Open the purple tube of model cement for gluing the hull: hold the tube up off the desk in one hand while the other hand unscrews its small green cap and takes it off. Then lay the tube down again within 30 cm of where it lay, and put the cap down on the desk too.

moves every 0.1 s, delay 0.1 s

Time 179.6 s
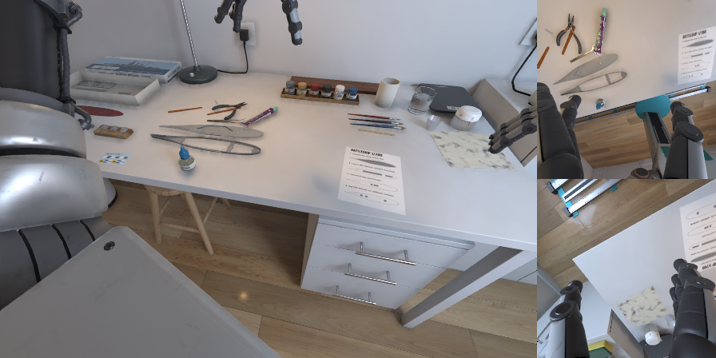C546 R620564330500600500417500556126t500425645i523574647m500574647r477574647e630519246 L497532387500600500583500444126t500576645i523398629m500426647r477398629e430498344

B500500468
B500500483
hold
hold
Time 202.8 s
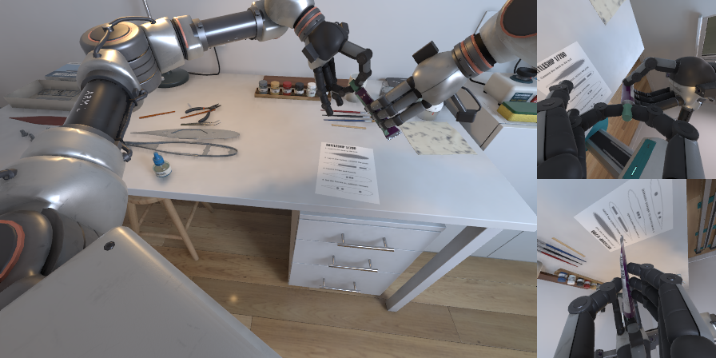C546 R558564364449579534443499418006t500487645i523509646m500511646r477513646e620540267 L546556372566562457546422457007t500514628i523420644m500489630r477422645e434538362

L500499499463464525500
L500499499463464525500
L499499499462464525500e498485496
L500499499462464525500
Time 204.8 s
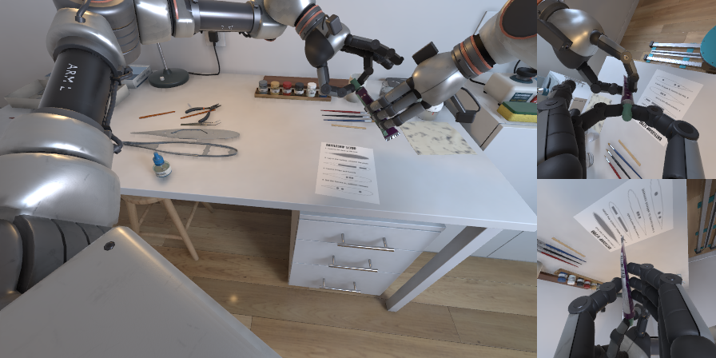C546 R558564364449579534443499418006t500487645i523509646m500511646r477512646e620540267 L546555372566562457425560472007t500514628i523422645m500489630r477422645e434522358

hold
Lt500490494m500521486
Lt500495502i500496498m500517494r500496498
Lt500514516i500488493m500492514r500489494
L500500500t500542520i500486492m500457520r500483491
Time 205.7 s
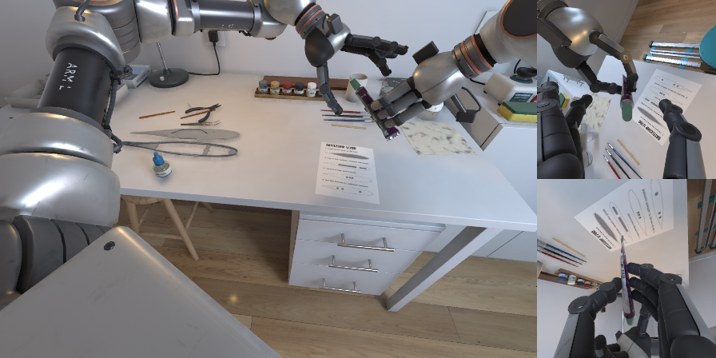C546 R558564364449579534443499418006t500487645i523509646m500511646r477512646e620540267 L546555372565562457425559472110t500564648i523404635m500437650r477402633e434522357

Lr500496496
L500500500502502498500t500500499m500500499r500495496
L499499500510510493500t500494499m500509500
L498498501520519487500t500490499m500511500
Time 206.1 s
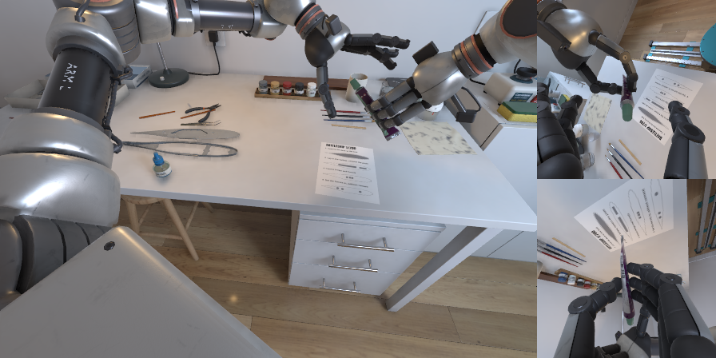C546 R558564364449579534443499418006t500487645i523509646m500511646r477512646e620540267 L546554372565562457426564481122t500571646i523398629m500431647r477400632e434523358

L496497502529527480500t500489499m500511499
L495496502534533476500t500491499m500510499
L495496502537536475500t500493500m500511500
L496497502538536475500t500494500m500512500
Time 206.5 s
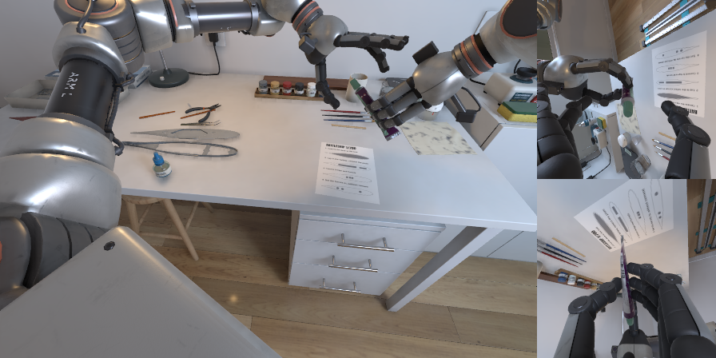C546 R558564364449579534443499418006t500487645i523509646m500511646r477512646e620540267 L545553372566562457451578538099t500560645i523398629m500443646r477399630e433527359

L496497502538536475500t500494500m500512500e499509502
L495496503537536475500t500493500m500512500
L496497503537536475500t500492500m500512500
L497498502537536475500t500491500m500512500
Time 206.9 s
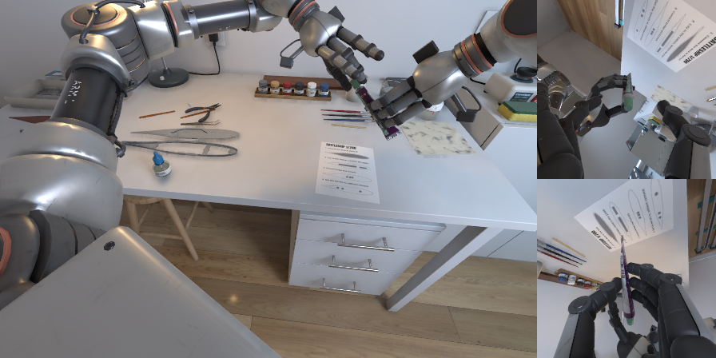C546 R558564364449579534443499418006t500487645i523509646m500511646r477512646e620540267 L543551374566562457513547587080t500554645i523398629m500457647r477399630e432532360

L498499501538536475500t500491500m500512500
L499500500538536474500t500491500m500512500
L499501500537537474500t500491500m500512500e502509502
L499501501537536475500t500491500m500511500
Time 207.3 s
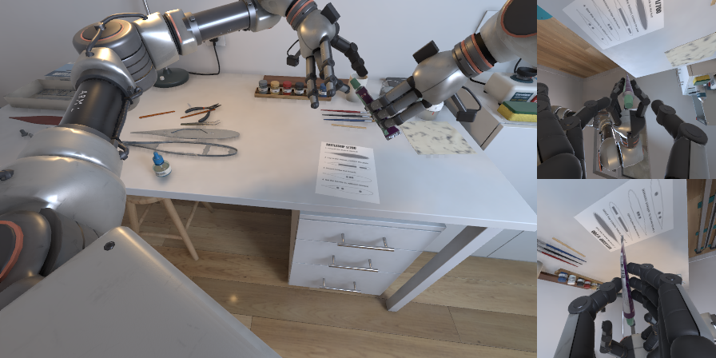C546 R558564364449579534443499418006t500487645i523509646m500511646r477512646e620540267 L542551374566562457566481573057t500545645i523398629m500471647r477399630e432538361

L500500501538536475500t500490500m500505500
L500500500538536475500t500489500m500504500
L501500501537536474500t500488500
L501501501537536474500t500487499m500502500
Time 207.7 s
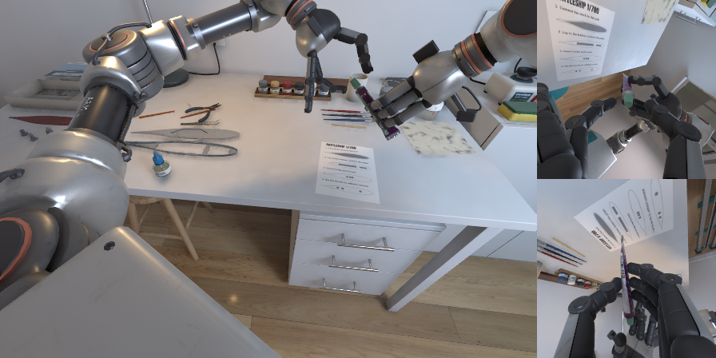C546 R558564364449579534443499418006t500487645i523509646m500511646r477512646e620540267 L542551374565562457571429505039t500535646i523398629m500478647r477399630e434542362

L501501501538536475500t500497499m500504499e503506501
L501499501538536475500t500490497i500503503m500516495r500501501
L500499500538536474500t500495500i500499500m500501500r500499499
L500500500536535475500t500494499i500501501m500505499r500499499
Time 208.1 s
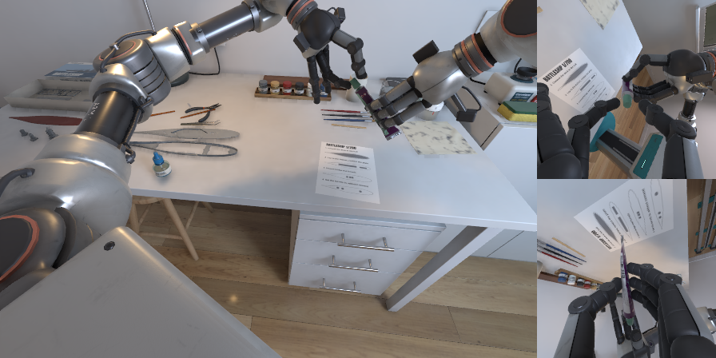C546 R558564364449579534443499418006t500487645i523509646m500511646r477512646e620540267 L542551375566562457515433427018t500524644i523399630m500488644r477399631e436547363

L501500501532531479500t500489497i500505504m500509496r500502501
L501500500525524483500t500499501i500499499m500494502r500498498
L501500499514514490500t500501501m500492502r500496497
L500499500m500488503r500496496
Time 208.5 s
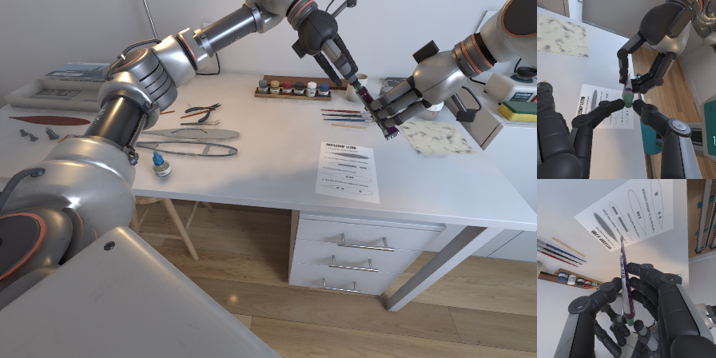C546 R558564364449579534443500418006t500487645i523509646m500511646r477512646e620540267 L542551375566562457473466410017t500519644i523399630m500485646r477401632e438550364

Lm500494501r500496497
Lm500498500
Lt500498500m500503500
L500501500500500501500t500496500m500505500
L501501499500501501500
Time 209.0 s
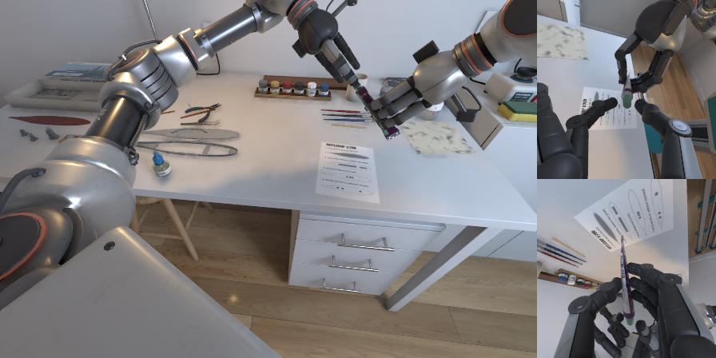C546 R558564364449579534443499418006t500487645i523509646m500511646r477512646e620540267 L542551375565562457472467410024t500521645i523397629m500480646r477397629e438550364

Lt500496500m500505500
L501500500t500496500m500505500
Lt500496500m500505500
Lt500496500m500505500
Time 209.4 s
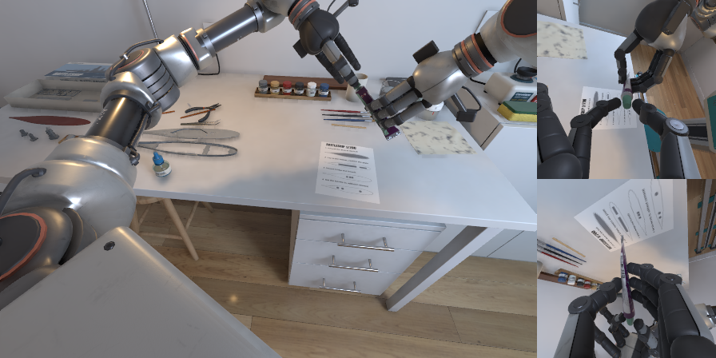C546 R558564364449579534443499418006t500487645i523509646m500511646r477512646e620540267 L543551375564563456472466410014t500517645i523397629m500485647r477397629e439550364

Lt500501500m500505500
Lt500498499i500501501m500505498r500501501
Lt500492497i500505504m500513494r500505504
Lt500485493i500506505m500520489r500506505
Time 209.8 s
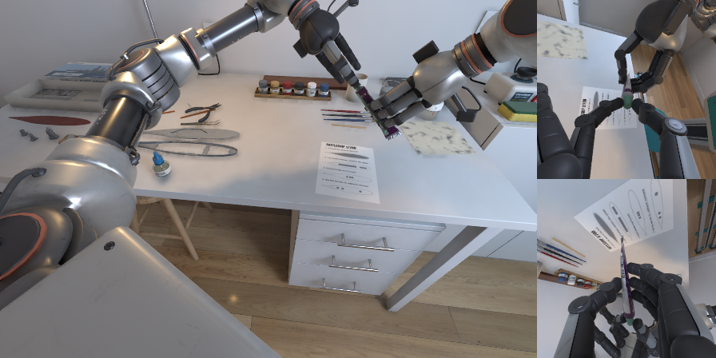C546 R558564364449579534443499418006t500487645i523509646m500511646r477512646e620540267 L543551375565563456472467410009t500516645i523398630m500490646r477398630e439550364

L500500500498499501500t500484493i500506505m500521489r500506505
L500500500491492507500t500484493i500506505m500521489r500506505
L500500500482482513500i500506505r500506505e496493499
L500500500473473519500i500507505r500507505
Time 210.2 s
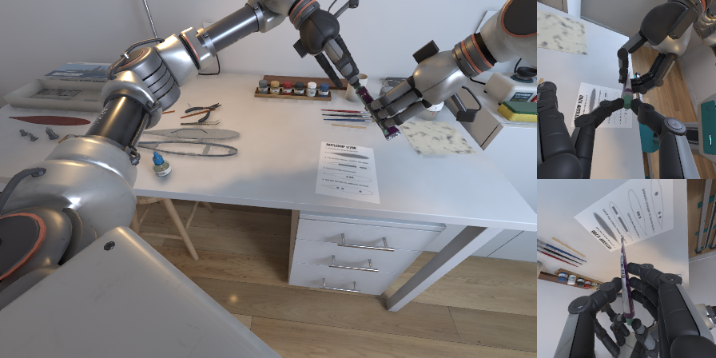C546 R558564364449579534443499418006t500487645i523509646m500511646r477512646e620540267 L543551375564563456482456412006t500514644i523405635m500490646r477404635e439549364

L499500499466467523500i500507504r500507504
L499500500464464525500i500507504m500522489r500506504
L499500500463464526500i500507504r500507504
L500499499463464526500i500507504r500507504e495487498
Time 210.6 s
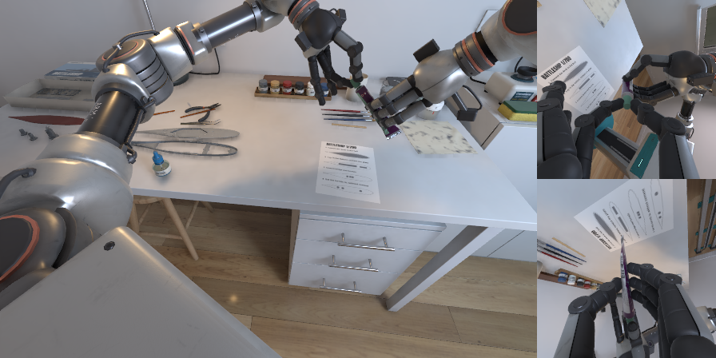C546 R558563364449579534443499418006t500487645i523509646m500511646r477512646e620539267 L542551374564562456547422459006t500514644i523414641m500490646r477413641e436545363

L500500500463464526500i500507504r500505503
L499500500463464526500r500504502
L500500500463464526500
L500499500464464526500
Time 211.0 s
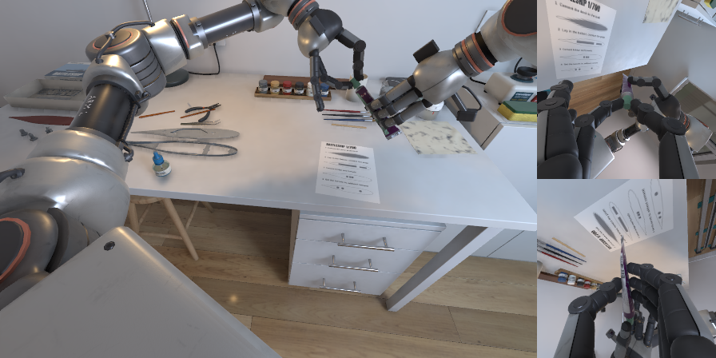C546 R558563364449579534443499418006t500487645i523509646m500510646r477512646e620540267 L542551374564562456576446535006t500514644i523420645m500490646r477419644e435540362

L500499499464464527500i500501500r500502501
L500499499463463526500e497488498
L500500500463463526500
L500500500463464526500i500501500r500501500
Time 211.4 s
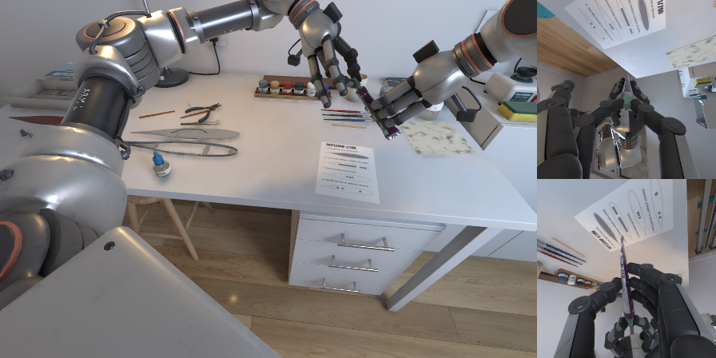C546 R558564364449579534443499418006t500487645i523509646m500510646r477512646e620540267 L542551374564563456550509586006t500514644i523421645m500490646r477420645e434536361

L500500500463464526500e499487497
L500500500463464526500
L500499500464464526500r500501500
L500499501464464526500
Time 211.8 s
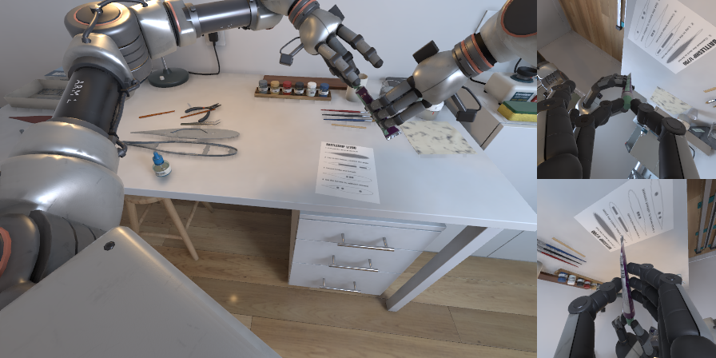C546 R558564364449579534443499418006t500487645i523509646m500510646r477512646e620540267 L542551374564563456487565574006t500514644i523422645m500490646r477421645e433530360

L500500501463464526500e499486496
L500500500463463526500
L500500500464464526500
L500500500467467524500
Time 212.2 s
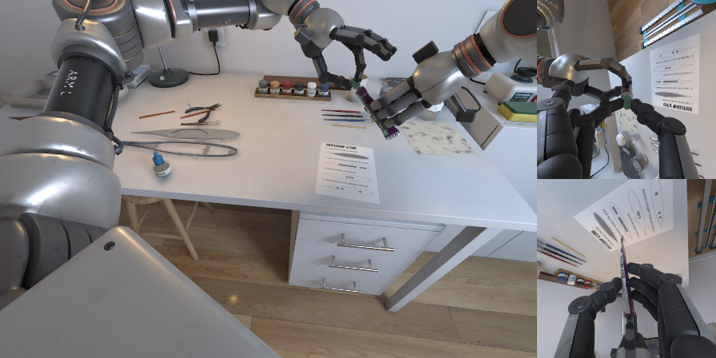C546 R558564364449579534443499418006t500487645i523509646m500510646r477512646e620540267 L543551374564563456438576518006t500514644i523422645m500490646r477422645e433526359

L500500501471472520500
L498498502483483512500
L495495503494494504500
L492492505
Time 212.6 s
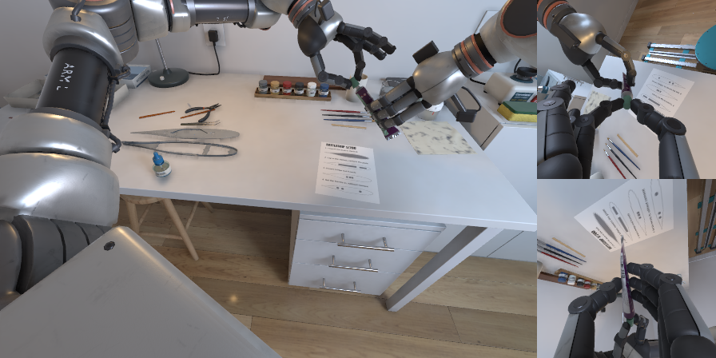C546 R558564364449579534443499418006t500487645i523509646m500510646r477512646e620540267 L542550375564563456424558471006t500513644i523422645m500490646r477422645e433522357

L489490508
L489489508
L490490507
L494494504
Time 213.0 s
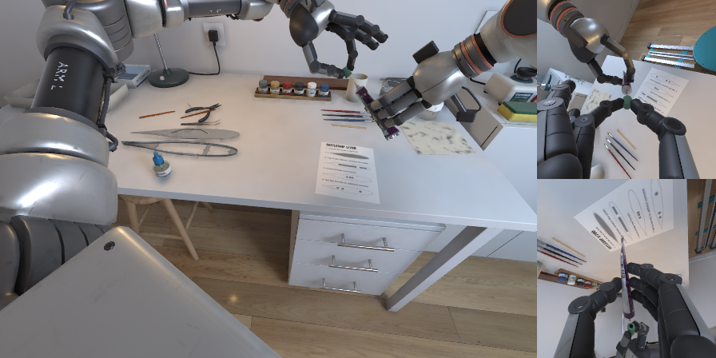C546 R558564364449579534443499418006t500487645i523509646m500510646r477512646e620540267 L537545378565562456424558470006t500513644i523422645m500490646r477422645e431521357

hold
hold
B500500501
B500500508
B500500521
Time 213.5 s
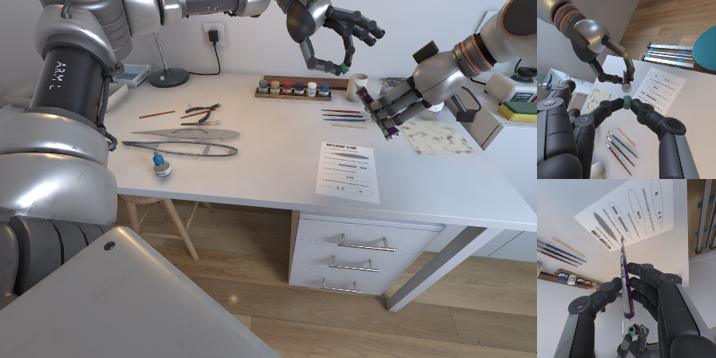C546 R558564364449579534443499418006t500487645i523509646m500510646r477512646e620540266 L536545379564562456424558471006t500513644i523422645m500490646r477422645e431521357

B500500536
B500500549
B500500559
B500500566
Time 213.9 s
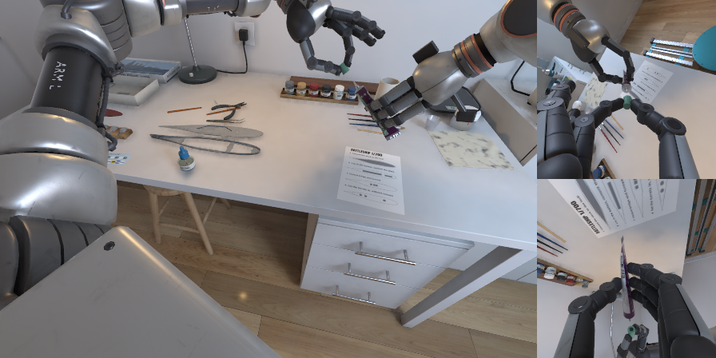C546 R558564364449579534443499418006t500487645i523509646m500510646r477512646e620540267 L536545379564562456424558470006t500513644i523422645m500490646r477422645e431521356

B500500571
B500500571
B500500568
B500500561
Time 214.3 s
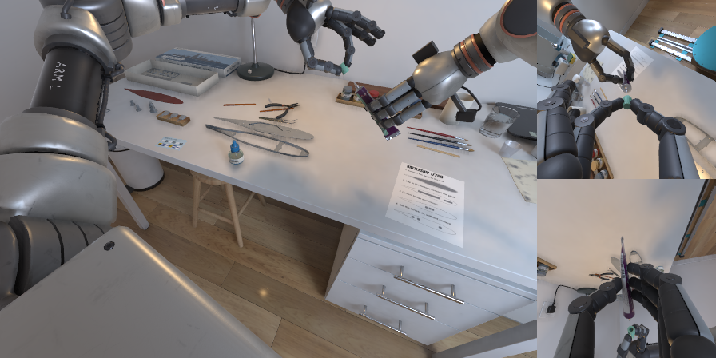C546 R558564364449579534443499418006t500487645i523509646m500510646r477512646e620540267 L536545379565562456424558470006t500513644i523422645m500490646r477422645e431521356

B500500552
B500500540
B500500526
B500500511
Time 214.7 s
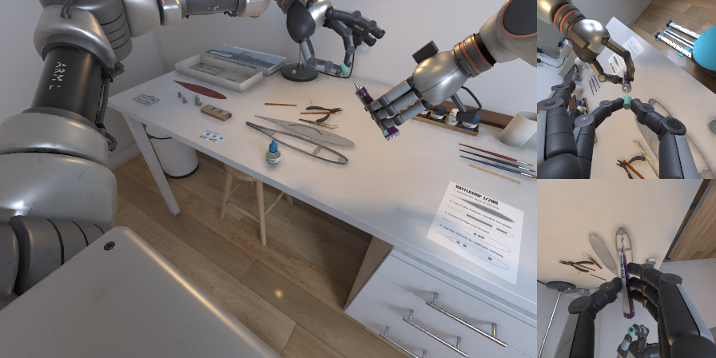C546 R558564364449579534443499418006t500487645i523509646m500510646r477512646e620540265 L536545379565562456424558470006t500513644i523422645m500490646r477422645e432521357

hold
hold
R503502499496504501500 L491499504501501500500 B500500501
R506505498490510501500 L480499509504503500500
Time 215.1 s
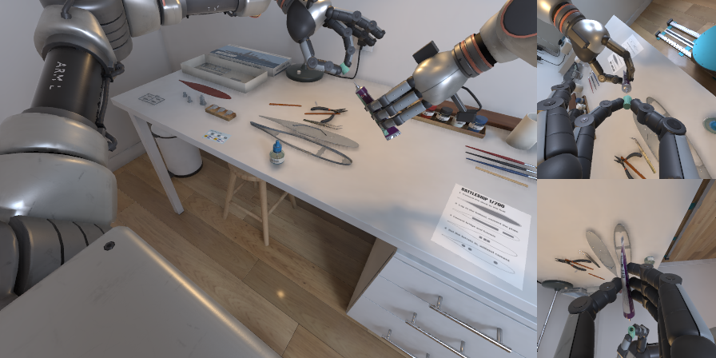C546 R559564363450579534441497419006t500487645i523509646m500510646r477512646e619540267 L535545379564563456424558471006t500513644i523422645m500490646r477422645e430521356

R510512496482518502500 L466504514515510501500
R514518495476525502500 L456511516525518503500
R515523495474530501500e490490506 L452518517529524505500e484502496
R511526497474533500500e487490510 L451523517529526506500
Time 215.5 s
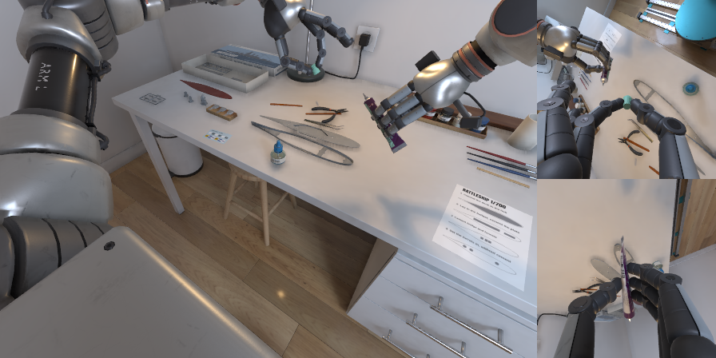C546 R564570362456587524421476443006t500487645i523509646m500510646r477512646e618538268 L520548385555575463420559502006t500513644i523422645m500490646r477422645e425521355

R507529499474534498500e483494512 L452528516527528508500
R505529499475535496500e480497515 L455532514526530509500
R503530499477535495500e479499515 L459536513524531511500
R501532500480531495500e478503516 L462540512522532512500
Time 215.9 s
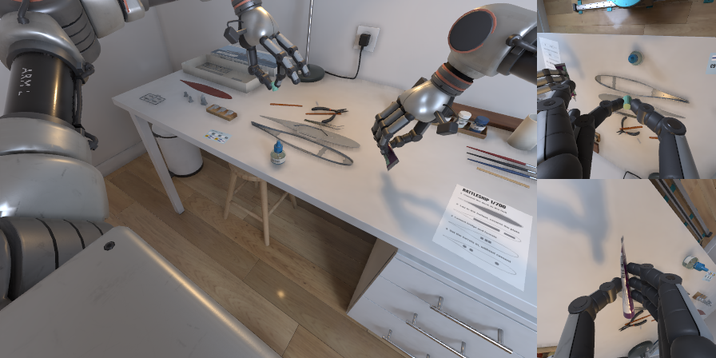C546 R567583360469595509405469502006t500487645i523509646m500510646r477512646e611535272 L499561391532592478427539556006t500513644i523422645m500490646r477422645e417522353

R501533501488519496500e487510510 L467544511519532513500
R501533500e499514503 L472547509517531514500e491515501
R501525499 L481547506513526513500
R500515500 L487545504508518510500
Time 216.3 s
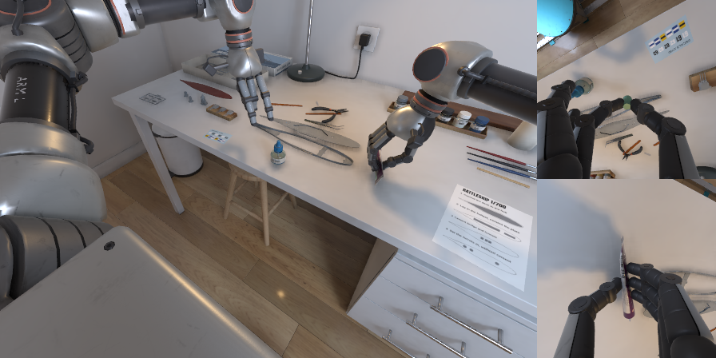C546 R568597360475597501407475528006t500487645i523509646m500510646r477512646e606539277 L485581396507600496458507591006t500513644i523422645m500490646r477422645e412526352

R500508500 L493534502504509505500
R500505500 L497521500
R500502500 L499509499
hold
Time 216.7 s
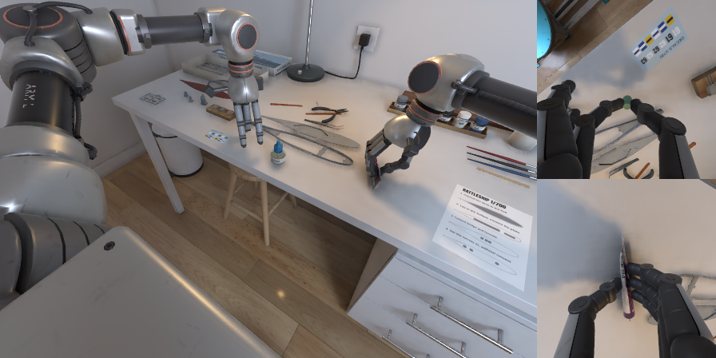C546 R568601360475597501407475528006t500487645i523509646m500510646r477512646e606542277 L482594397500600500470500595006t500513644i523422645m500490646r477422645e412531353

L501500500
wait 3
Rt500513495i500494498m500492497r500493498 L500502500t500488495m500517492
Rt500501500i500499500m500499500r500499500 L500505500t500491496m500514494
Rt500499500i500501500m500501500r500501500 L500508500t500492497m500512495
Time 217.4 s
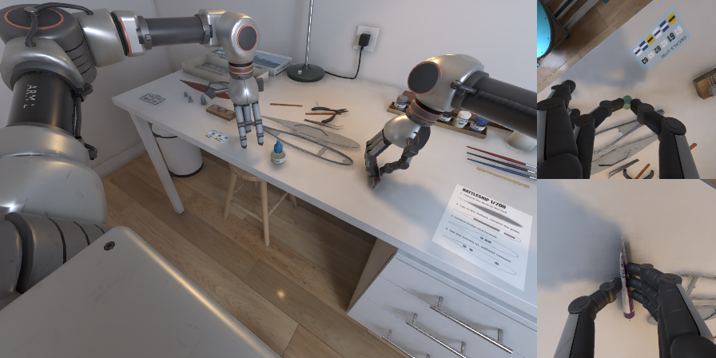C546 R568601360475597501407475527006t500486645i523509646m500511646r477512646e606542277 L482595397500600500469500595006t500513644i523422645m500490646r477422645e411531353

Rt500499500i500502500m500502500r500501500 L500509500t500493498m500511496
R500499500500501497500t500499499i500502499m500502499r500502499 L499509500t500494498m500510496
R499498500500501494500t500498499i500503499m500503499r500503499 L499509500m500509496
R498497500499500492500t500491499i500510500m500509500r500508500 L500507500t500494498
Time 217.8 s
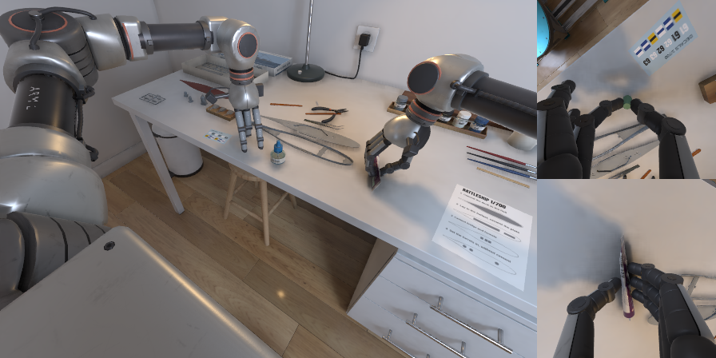C546 R568601360476597502407477528011t500484646i523511646m500513647r477514647e606541277 L482599397500600500469500595007t500514644i523422645m500489646r477422645e411533353

R499496500499499491500t500486499i500515500m500514500r500513500 L500504500t500495498m500508497
R500497500t500483500i500519501m500518501r500517501 L500502500i500499500r500499500
R500499500500500498500
Rm500508500 Li500498499m500508497r500498499
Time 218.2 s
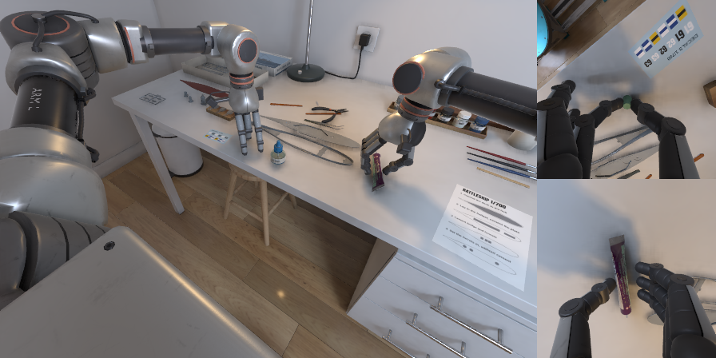C546 R568599360487599501405487528038t500471645i523527646m500527647r477528647e603538278 L482601397500600500469500595007t500514644i523422645m500489647r477422645e412533354

Ri500504500r500503500
R500499500 Lt500496499m500506498
R500495500t500494500i500507500m500506500r500506500 Lt500499499m500502499
R500489500t500488500i500512500m500512500r500511500 Lt500501500i500501501m500499500r500501501
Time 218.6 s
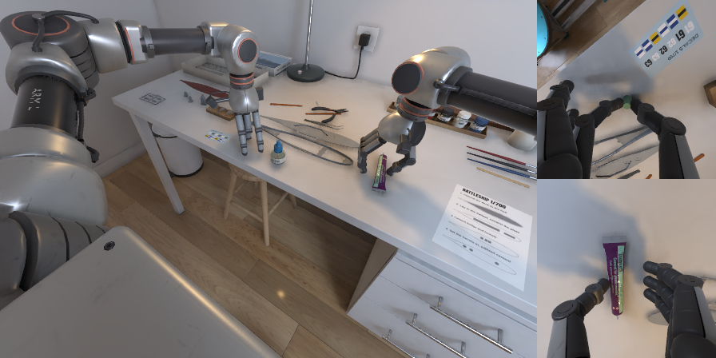C546 R568599360487599501405488528048t500466645i523532647m500532647r477533647e603538278 L482601397500600500469500595008t500514644i523420644m500489647r477420644e411533354

R500477498t500483500i500516500m500517500r500516500e498484498 Lt500501500m500499500
R499465496t500481500i500518500m500519500r500518500 Lt500502500m500498500
R499456492t500483500i500516500m500516500r500516500 Lt500503500m500498500
R499453487 L500499500t500506500i500497499m500494500r500497499
